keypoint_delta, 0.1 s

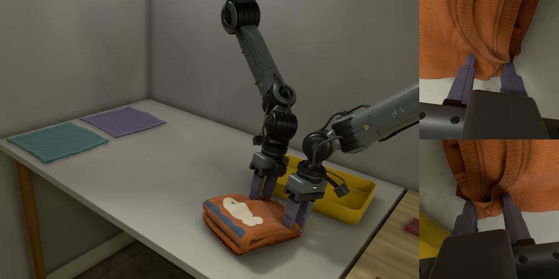R 176 572 935, -17 98 -10, -83 -20 -52, 35. L 249 572 819, -17 98 -11, 83 20 52, 36. Base. Camera 612, 2 40 92, 100 -6 0

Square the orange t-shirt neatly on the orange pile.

R498501499497499498504501503 L500501499495499497503501502 B500500500
